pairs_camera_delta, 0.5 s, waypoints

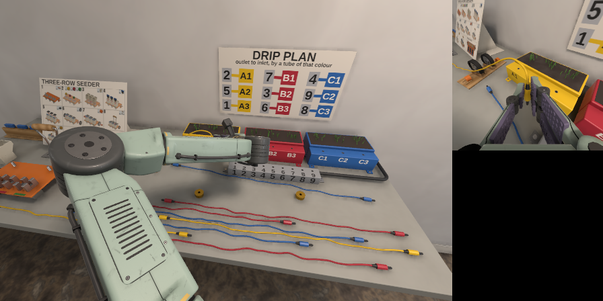R -41 -33 732, -49 -12 86, 83 -35 43, 11. Base. Head 9 38. Camera 548, 0 -79 -62

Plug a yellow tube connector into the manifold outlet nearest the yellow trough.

position x=+55 y=+29 z=-21 rotation rx=+15.7 ry=+31.1 rz=+28.3 grip=-11 | base forward=+0 left=+0 turn_left=+0.0
